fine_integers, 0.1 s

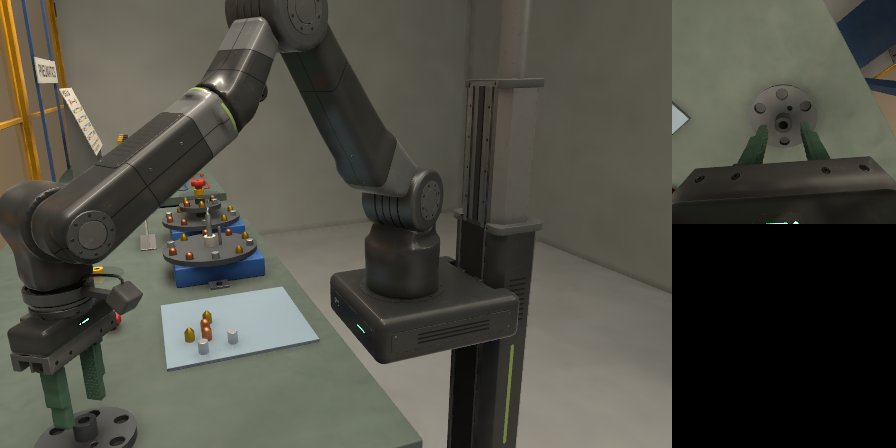R 610 252 58, 0 0 -100, 54 84 0, 44. Base. Camera 503 847 417, -33 -90 -27, -94 34 -2
60995,25158,5804,8758,30168,-70,4416,0,0,0

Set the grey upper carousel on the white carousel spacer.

60978,25176,5555,8756,30169,-72,4416,2,1,0
